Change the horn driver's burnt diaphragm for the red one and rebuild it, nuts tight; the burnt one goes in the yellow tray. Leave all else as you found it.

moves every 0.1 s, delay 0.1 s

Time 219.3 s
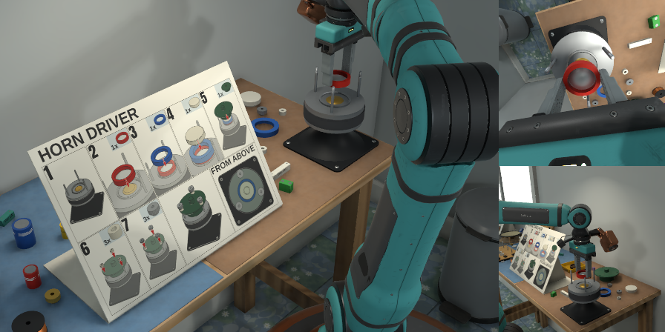C536 R549669557500600500431500428056

R500511499
hold
hold
hold
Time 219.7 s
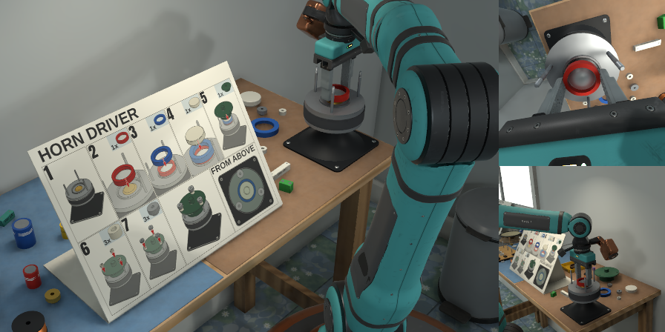C536 R549676557500600500431500428056

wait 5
R501501499
R501503499
R501506499
R500507499
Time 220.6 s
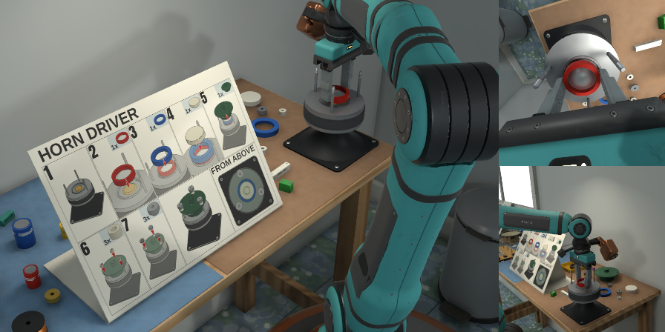C536 R549676557500600500431500428056

R500506499
hold
hold
hold
R501501499500500500516
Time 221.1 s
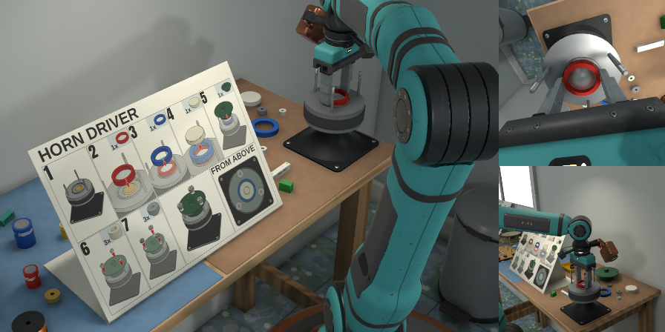C536 R548678557500600500430500428056

hold
hold
hold
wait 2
R500490499
